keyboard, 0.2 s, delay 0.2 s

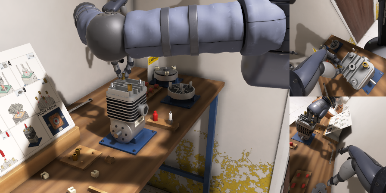R -113 287 1237, 0 100 0, -69 0 -73, 96, tips 15 -12 123, 24 104 125, 7 106 125, -10 40 66, -21 39 59. L -76 362 955, -1 100 0, -76 0 -65, 5, tips 16 -37 124, 24 -56 126, 6 -58 125, -10 -42 56, -22 -41 51. Base. Camera 1380, -1 42 91, 100 1 0

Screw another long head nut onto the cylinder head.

L> e24 x5
